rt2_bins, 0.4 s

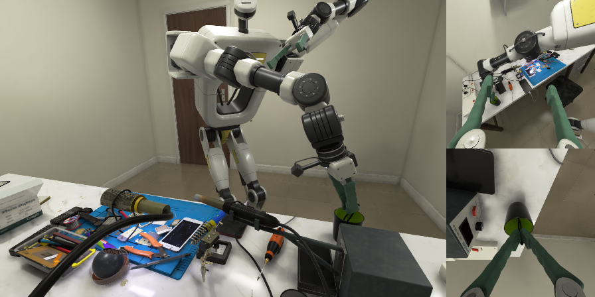R 791 -83 106, 16 37 -91, -91 42 1, 1. L 417 -8 518, 33 -80 -50, -92 -16 -36, 124. Camera 1110 -611 441, -86 42 -30, 45 89 -3

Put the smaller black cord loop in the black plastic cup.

0 128 128 106 128 128 128 255 128 128 128 128 128 128 0
